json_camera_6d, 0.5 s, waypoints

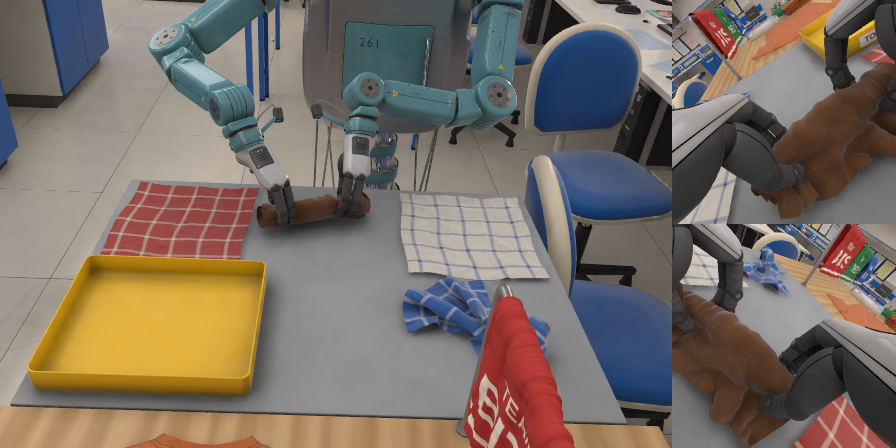R -100 -20 1169, 16 81 56, 45 45 -77, 30, tips 15 17 124, 21 63 126, 4 60 126. L 13 -37 1204, -23 86 45, -17 -49 85, 18, tips 16 -26 124, 21 -63 125, 4 -56 125. Base. Camera 685, 5 -83 -56
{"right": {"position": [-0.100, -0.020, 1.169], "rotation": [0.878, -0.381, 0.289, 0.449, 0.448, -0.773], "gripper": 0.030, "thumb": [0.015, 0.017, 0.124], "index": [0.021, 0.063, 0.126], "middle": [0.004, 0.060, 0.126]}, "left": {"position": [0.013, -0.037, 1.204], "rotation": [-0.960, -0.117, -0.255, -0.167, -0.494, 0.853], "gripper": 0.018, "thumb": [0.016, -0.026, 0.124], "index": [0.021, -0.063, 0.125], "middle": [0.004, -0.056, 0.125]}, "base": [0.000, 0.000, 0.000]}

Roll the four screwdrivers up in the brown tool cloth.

{"right": {"position": [-0.096, -0.027, 1.147], "rotation": [0.866, -0.381, 0.325, 0.447, 0.295, -0.845], "gripper": 0.015, "thumb": [0.016, 0.031, 0.123], "index": [0.021, 0.054, 0.123], "middle": [0.004, 0.054, 0.123]}, "left": {"position": [0.017, -0.045, 1.182], "rotation": [-0.972, -0.101, -0.210, -0.165, -0.341, 0.925], "gripper": 0.000, "thumb": [0.016, -0.035, 0.122], "index": [0.021, -0.057, 0.124], "middle": [0.004, -0.050, 0.124]}, "base": [0.000, 0.000, 0.000]}
